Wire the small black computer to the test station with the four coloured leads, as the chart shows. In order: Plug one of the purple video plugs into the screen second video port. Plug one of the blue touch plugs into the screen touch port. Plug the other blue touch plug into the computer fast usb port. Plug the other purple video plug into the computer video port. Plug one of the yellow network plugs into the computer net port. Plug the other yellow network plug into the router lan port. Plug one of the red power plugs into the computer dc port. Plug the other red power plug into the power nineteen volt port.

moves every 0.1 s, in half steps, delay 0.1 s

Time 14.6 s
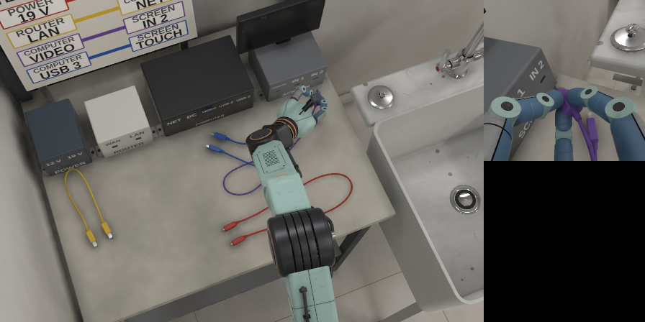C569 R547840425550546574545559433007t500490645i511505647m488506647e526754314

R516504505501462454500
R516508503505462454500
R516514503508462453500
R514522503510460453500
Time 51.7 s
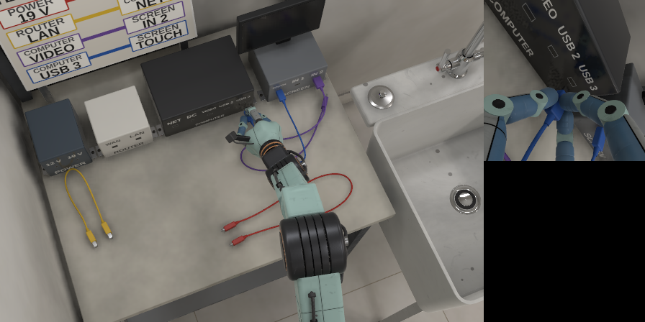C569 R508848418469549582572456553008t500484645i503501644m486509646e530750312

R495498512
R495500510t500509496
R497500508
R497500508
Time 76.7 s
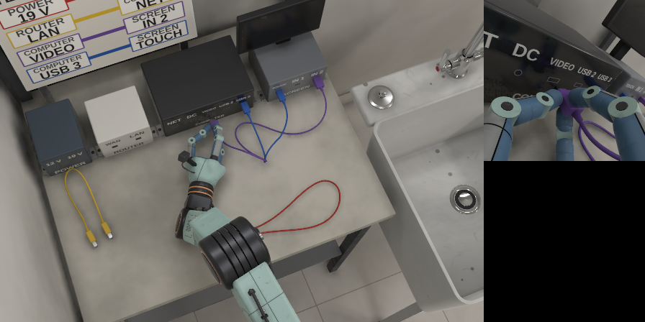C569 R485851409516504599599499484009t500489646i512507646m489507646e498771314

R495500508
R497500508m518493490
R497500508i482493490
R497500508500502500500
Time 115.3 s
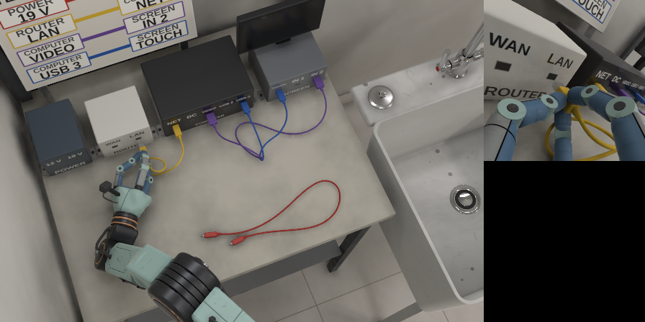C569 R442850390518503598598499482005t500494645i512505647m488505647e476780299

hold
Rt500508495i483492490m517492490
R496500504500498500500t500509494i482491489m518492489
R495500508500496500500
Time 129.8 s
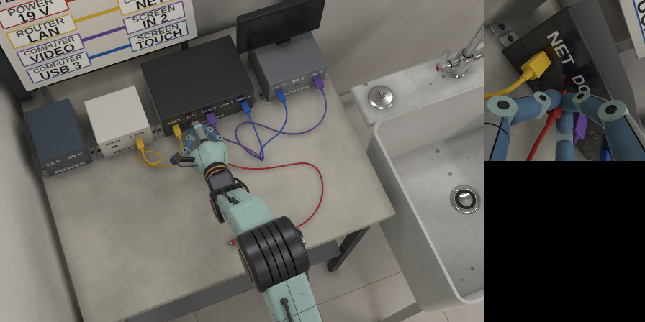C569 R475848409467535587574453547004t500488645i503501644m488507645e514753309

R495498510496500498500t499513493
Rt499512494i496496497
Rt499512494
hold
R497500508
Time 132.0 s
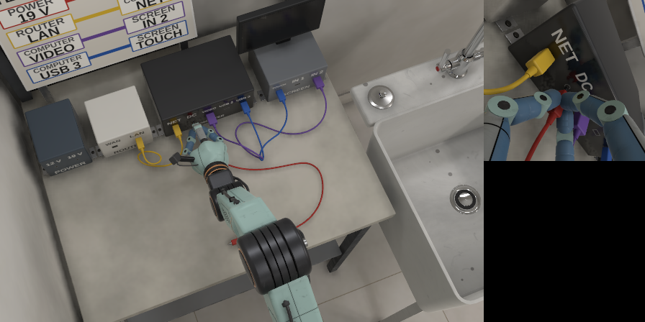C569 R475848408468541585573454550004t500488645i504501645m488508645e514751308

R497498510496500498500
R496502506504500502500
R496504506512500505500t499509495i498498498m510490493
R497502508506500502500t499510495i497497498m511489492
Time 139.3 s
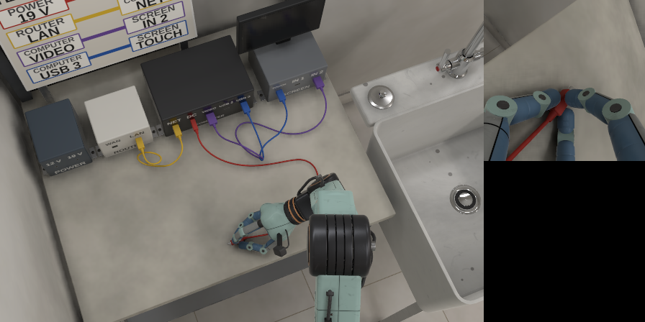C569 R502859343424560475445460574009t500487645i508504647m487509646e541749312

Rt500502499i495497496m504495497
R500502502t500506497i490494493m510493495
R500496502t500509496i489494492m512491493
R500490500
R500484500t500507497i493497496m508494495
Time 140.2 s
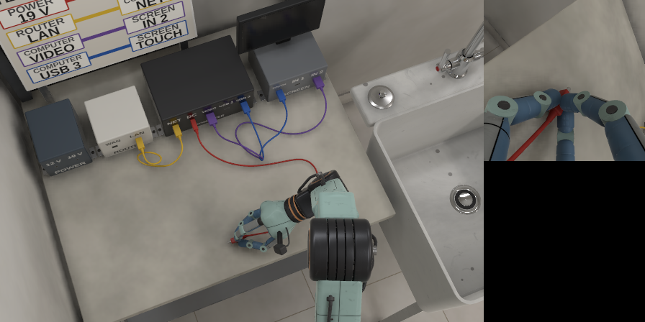C569 R502854343424560476445460574004t500487645i503502644m489508645e540745309

hold
R500498502
hold
Ri499499500m506493496
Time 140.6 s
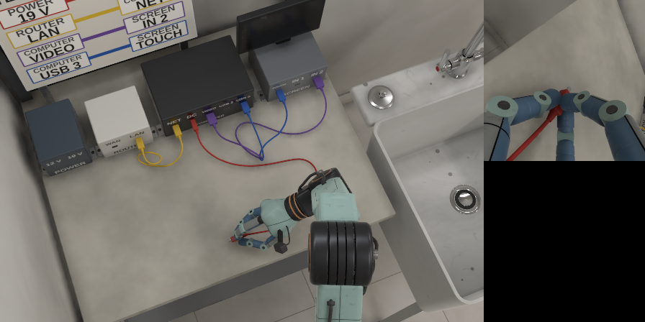C569 R502852343424560476445460574004t500487645i503502644m489508645e540744307

hold
R496488500500504502500
R484466503498508504500
R465448509499516508500
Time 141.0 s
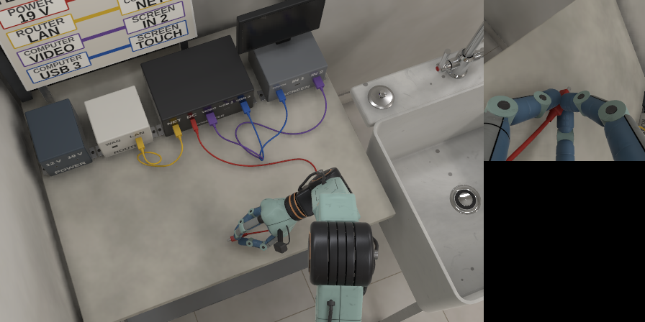C569 R502851343423560476446460574004t500487645i503502644m489508645e540743307

R441442516497528512500
R423446520497536516500t500507496m507492495
R415452522499540516500t500508495i498498499m508491494
R411464523501544512500t500510495i497498498m510490493
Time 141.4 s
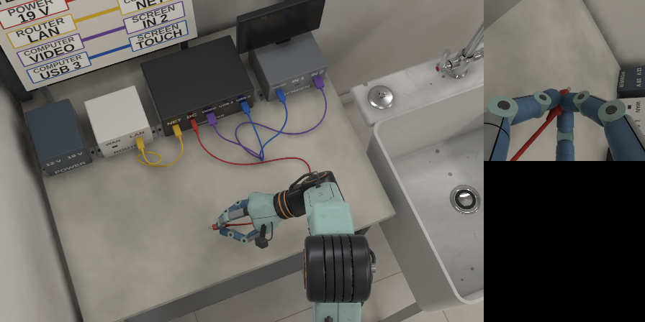C569 R489839347416553491464458583004t500487645i503502644m489508645e537737299

R408476525501546510500i496498498
R406488525500546506500i497498498
R404496525500546502500
R406500525502546500500t499510495
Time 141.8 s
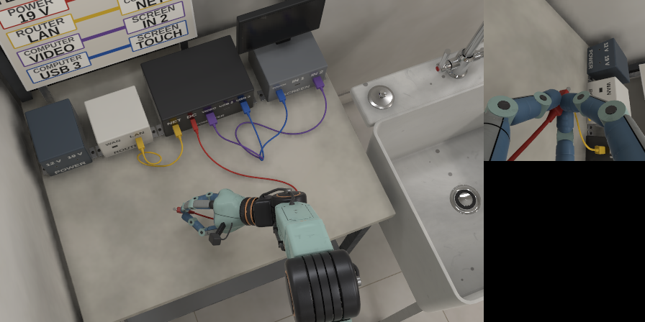C569 R469833353414547519496456590003t500488645i503502644m489508645e530733291

R406500525502546500500
R406500525502546500500
R404502525500546500500
R405508523500546498500
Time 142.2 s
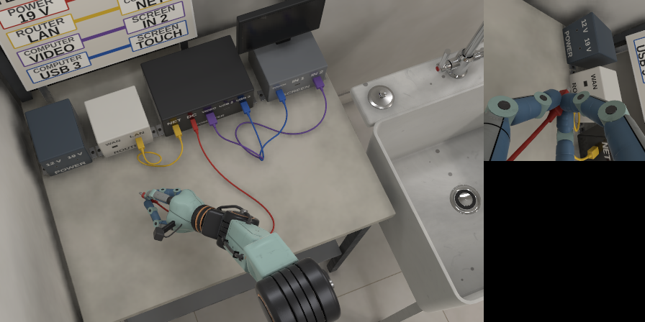C569 R449832360425546547526456586003t500488645i503502644m489508645e520732287

R407516523500544498500
R409526523498542498500t499510494m511489492
R407536523498542496500
R410544525498542496500
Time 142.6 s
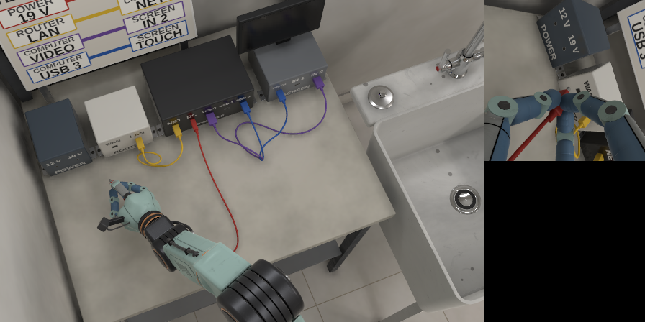C569 R430835366444547568552457574003t500488645i503502644m489508645e506738287

R412550533496538496500
R423548540496532496500
R447538540498520498500
R471524534
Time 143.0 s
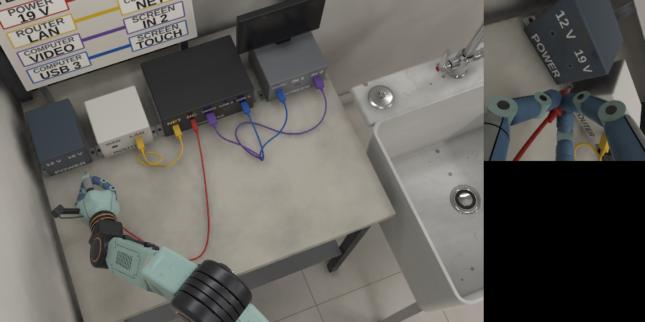C569 R412845374465551579569457558003t500488645i503501644m489508645e487754290

R488512521
Rt499510495i498499499
Rt499506497i500500501m507491495
R500500500
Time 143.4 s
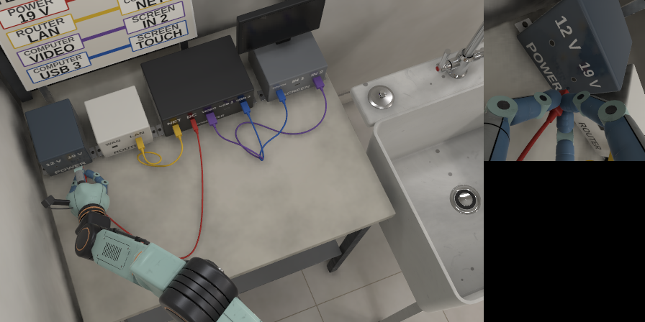C569 R408848378468551580571457556003t500488645i503501644m489508645e484760292

R498500502502502500500t499508497i499499500m508490494
R494500506504504500500t499509496m509490494
R491498509506504502500i499499499
R493498509t499509495m509490493
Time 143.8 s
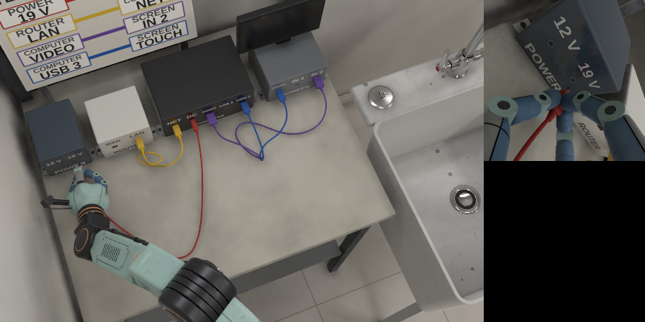C569 R407848379469550581572457555004t500487645i503502645m488507645e483761292

R497500508
R497500510
R497500510
R497500508496500498500
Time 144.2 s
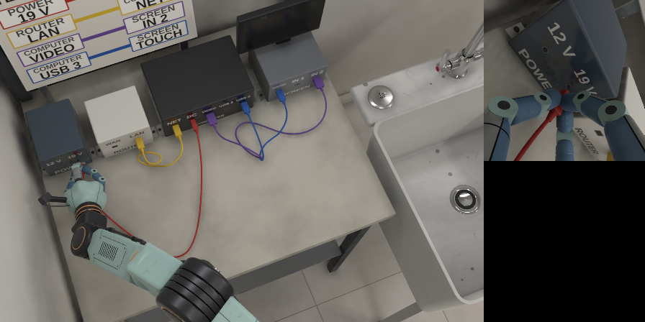C569 R406848381469548582573456553004t500488645i503502644m489507645e482763293

R497498510
R497502510506500502500t499510495i498498499m510489493
R499506510512500505500t499511494i497498498m512488491
R497502510506500502500t499512493i495497497m513487490
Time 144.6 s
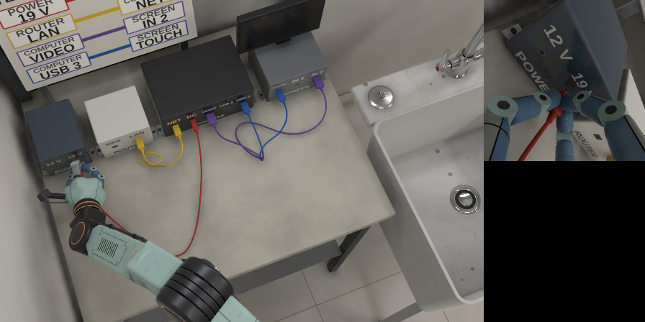C569 R406848382469548582572456553003t500488645i503501644m489507645e482764294

R497498510496500498500t499512493
Rt499512494i496497498
Rt499512494
R499502508
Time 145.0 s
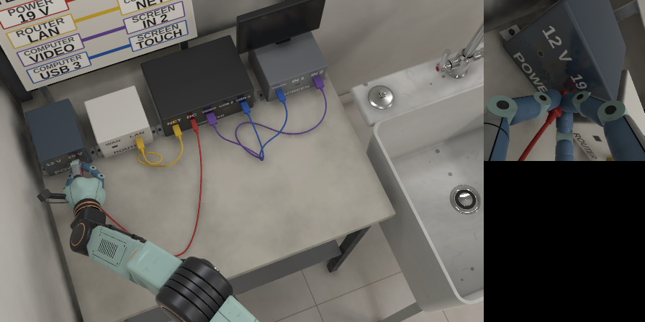C569 R406848383469548582572456553003t500488644i503501644m489507645e482764294

hold
Rt499513493m514487490
R499502512t499513493m515487489
R497504514t499513493
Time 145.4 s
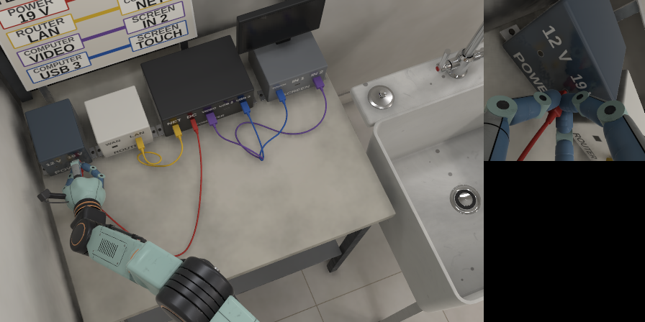C569 R406848383469548582572456553003t500488645i502501644m489507645e482764294

R497504516t499513493
R497504516t499513493
R497504518
Rt499513493
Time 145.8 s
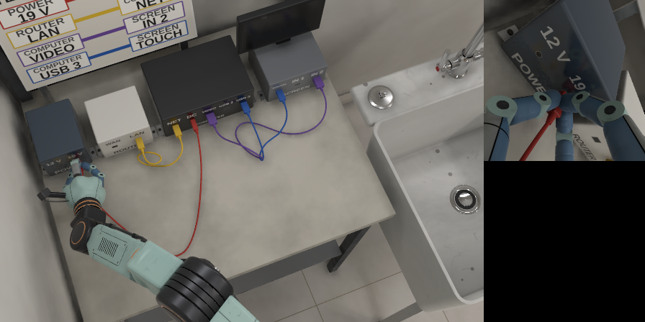C569 R406848384469548582572456553002t500488644i502500644m489506644e482764294

R495504518t500511495i488494491m514492492
R495504518
R495506518i490495493
Ri493497496m514490492
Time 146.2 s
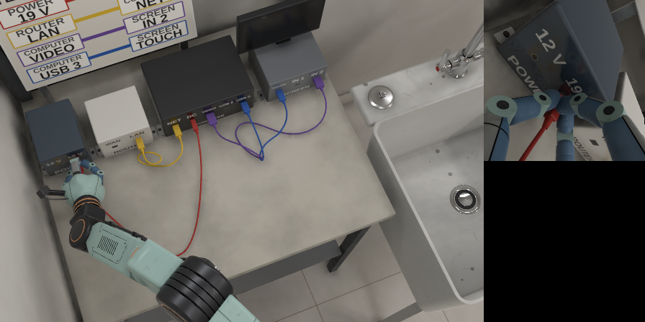C569 R405847385469548582572456553001t500488644i498498640m491508644e482765294

Ri493497496m511490493
hold
Ri493496495
Rm511490492
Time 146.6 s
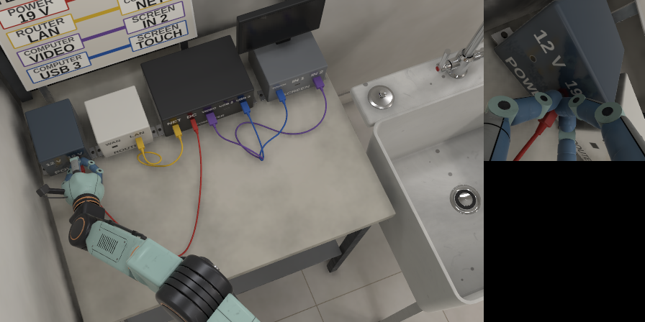C569 R405847386469548582572456553001t500489644i498499641m492508644e481765295

R500502506t500492502i519511506m491502502
R500496504
R500490504
Rt500496501i511506503
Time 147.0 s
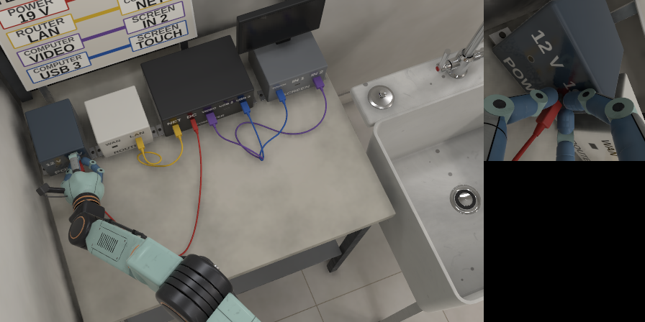C569 R405847386469548582573456553013t500482646i508504643m486509645e482765295

Ri511507504m498500501
Ri512507505
R500500498i513508506
R507502485498500498500i515508506
R512504471494498498500t500502499i507504503m502499499
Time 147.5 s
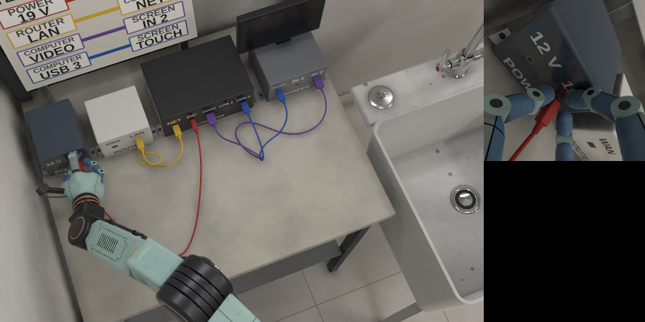C569 R405846385469548582573456553019t500480647i511507644m483510647e482765294

R517506459492498499500t500505498i496497498m506497497
R517508457492498497500t500508497i486492494m510494495
R510504473t500500501i498499500m499500501
Rt500499501i501500500m499501501
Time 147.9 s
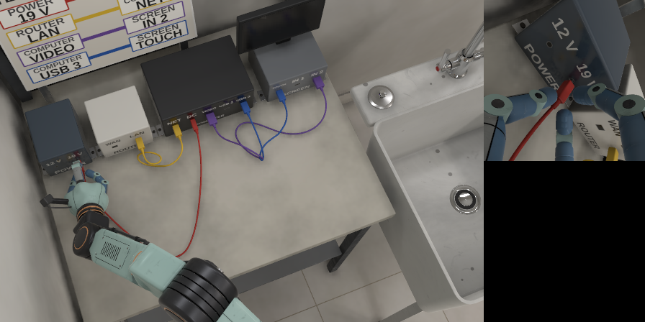C569 R408848377469552579571457556011t500486644i511506644m489506643e484759291

Rt500497502i504503503m495503503
hold
Rt500504500i498499501m502499501
R500502500t500505500i496498500
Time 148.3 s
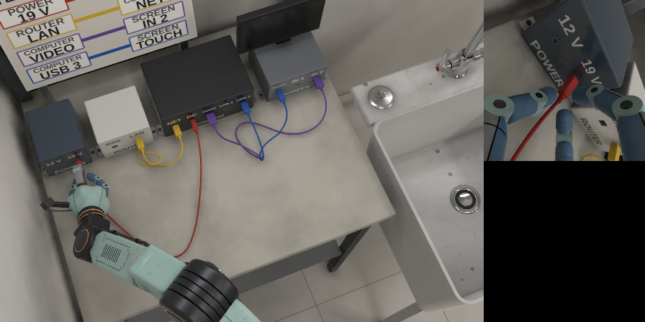C569 R408848377469553579571457556019t500483647i515509647m485509646e484759291

Rt500505500i495497500m504498500
Rt500504500i496497500m504498500
Rt500505500i496497500m504498500
Rt500505500i495497500m504498500
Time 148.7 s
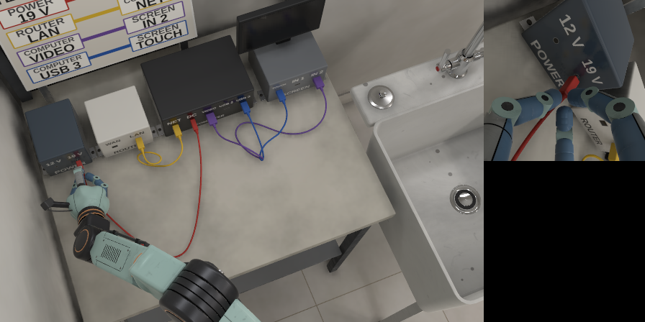C569 R408848377469553579571457556008t500489646i510506647m489506647e484759291

Rt500505500i495497500m504497500
Rt500504500i495497500m504497500
Rm505497500
Rt500504498i494496497m505497497
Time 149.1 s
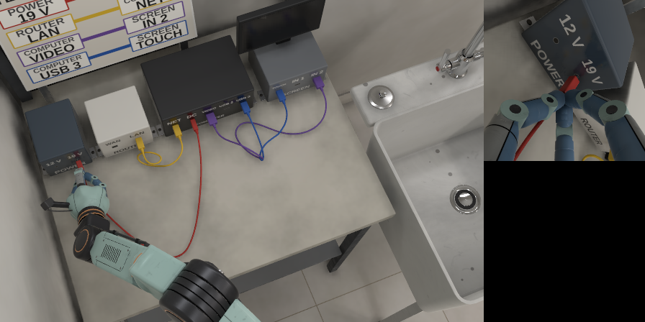C569 R408848377469553579571457556000t500493647i507504648m492504648e484759291

Rt500506497i492496495m506496496
hold
R500500502i493496496
R499500508
R495500514
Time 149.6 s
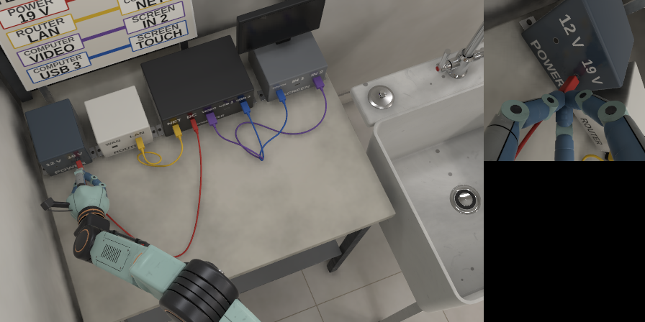C569 R408848377469553579571457556000t500493647i506504648m493504647e484759292

R495500514
R497498512
R497498514t500508497i491494495m509495496
R497498518i490494494m509495495
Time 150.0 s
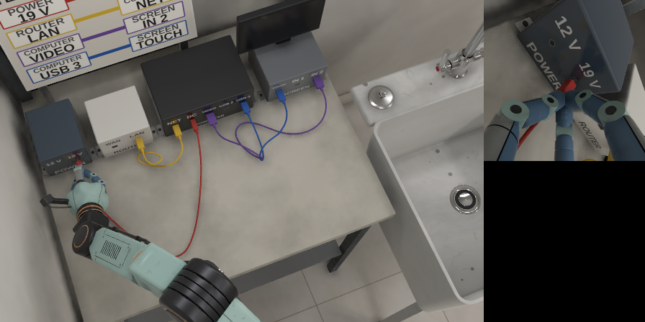C569 R408848379469553579571457556000t500493647i506504648m493504647e484760292

R496498520
R494498523t500508496
R494500523
R495502518
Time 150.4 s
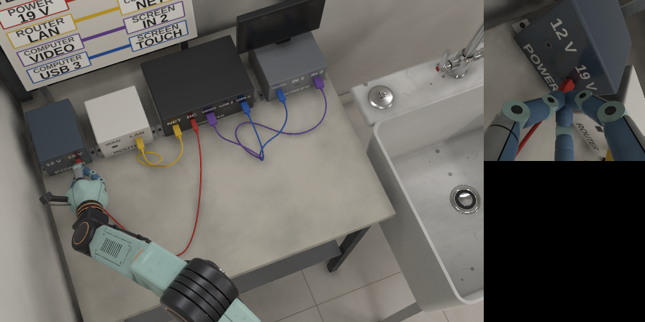C569 R407847380469554578570458557000t500493648i506504648m493504647e484760293

hold
R497504518
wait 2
R499504512t500508496i491495495
R498504506t500503498i497498497m504498497
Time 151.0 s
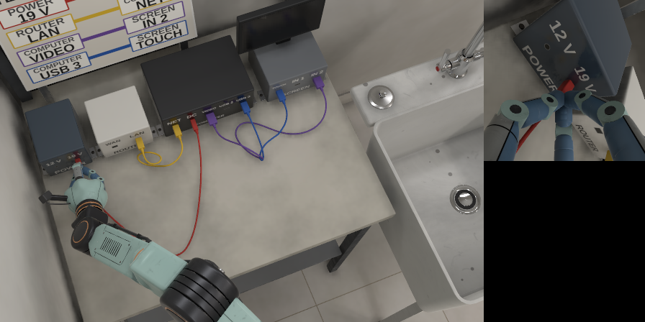C569 R407847380469554578570458557000t500493647i505503647m493503647e484760293

R500504500t500495499i505502499m497503499
R502504496t500491499i509505499m493505499
R503502490t500491500m493505500
R503496486t500493500
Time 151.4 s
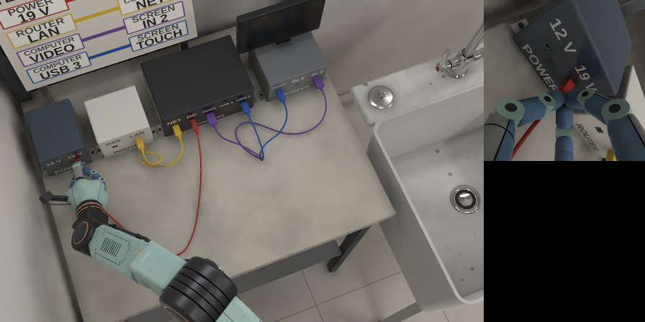C569 R408847380469553579571457556005t500489646i509505646m491505646e484760293

R505484484t500497500
R510474479t500499500
R518462479
R528454478t500494500i506503500m494503500
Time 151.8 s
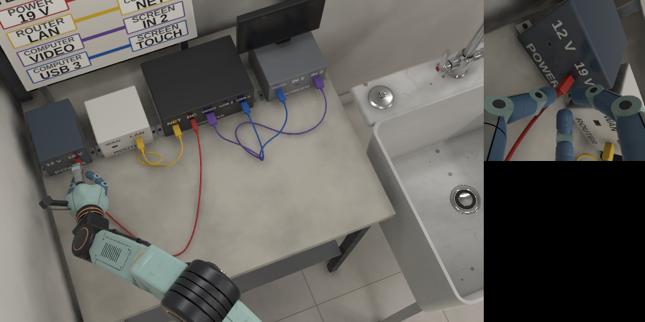C569 R409844376469553579571457556018t500482646i515508646m486509646e485756290

R546446468t500482500i516509500m484509500
R561442457t500471500i526515500m474514500
R574450446t500465500i532519500m468518500
R580462442t500463500i534520500m466520500
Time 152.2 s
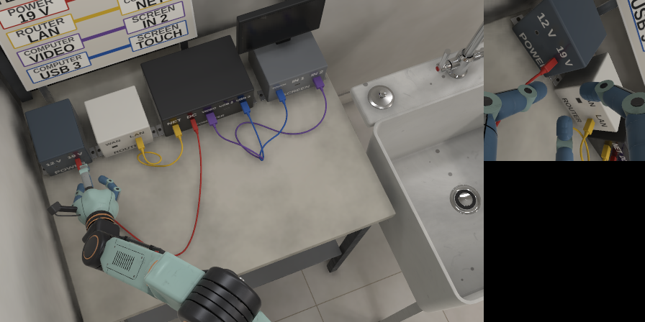C569 R418833369469552579571457556048t500466647i527515647m473516647e495744284

R582468442t500465500i534520499m466520499
R578468444t500477500m476514499
R565470455t500490500i513507499
R548474466t500495499
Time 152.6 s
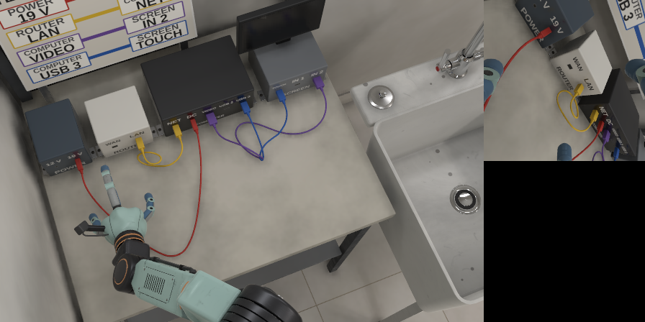C569 R435825356468552579571457556139t500423647i567539647m433539647e509731275

R527486482
hold
hold
hold
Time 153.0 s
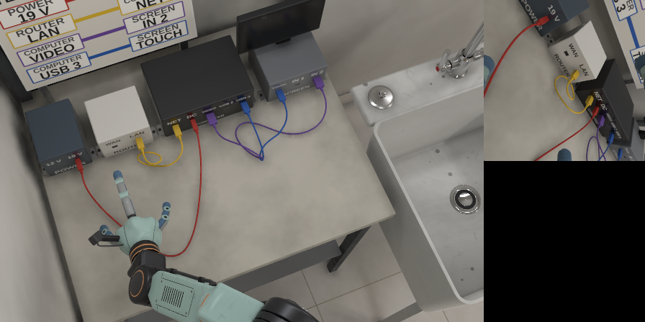C569 R442822351469553579571457556142t500418646i571541647m429541646e515727271

hold
hold
hold
hold
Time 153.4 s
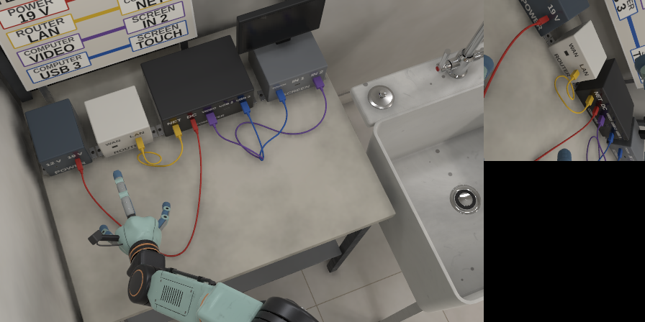C569 R442822351469553579571457556142t500418646i571541647m429541646e515727271

hold
hold
hold
hold
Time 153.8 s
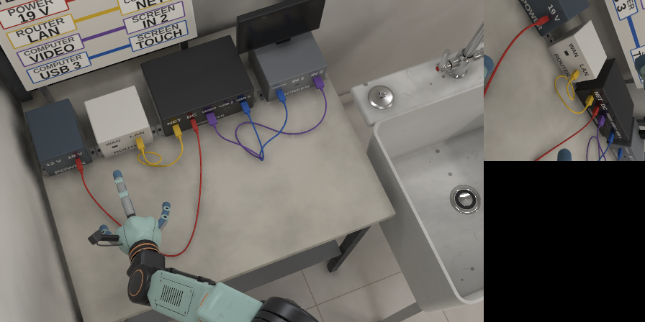C569 R442822351469553579571457556142t500418646i571541647m429541646e515727271

done
